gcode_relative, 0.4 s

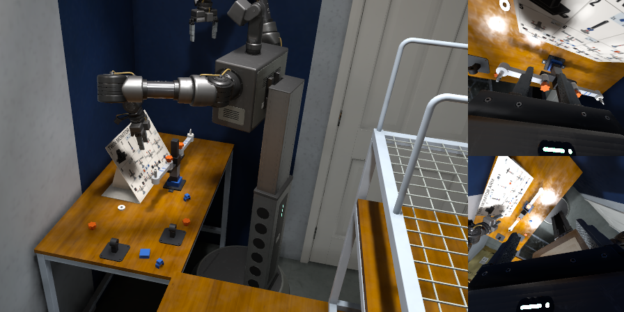R 330 -80 1481, 0 0 -100, -40 -92 0, 110. L 420 261 1067, -9 -16 -98, 36 -93 12, 48. Base. Camera -619 1626 2013, 35 -79 -50, -89 -44 7

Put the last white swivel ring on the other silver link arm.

T2 G91 G1 X11.8 Y98.9 Z-28.4 A1.8 B6.0 C25.1 S47.6
